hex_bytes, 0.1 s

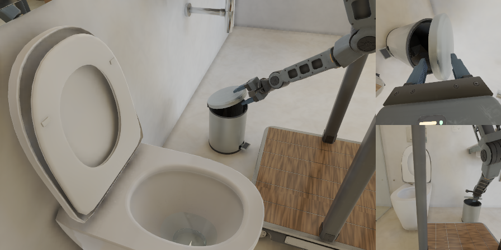R 208 808 1110, -61 66 44, -55 -75 38, 60. Camera 1145, -3 66 75, 100 5 0

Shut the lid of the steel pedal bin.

7FF79F8287E67FE8005D4
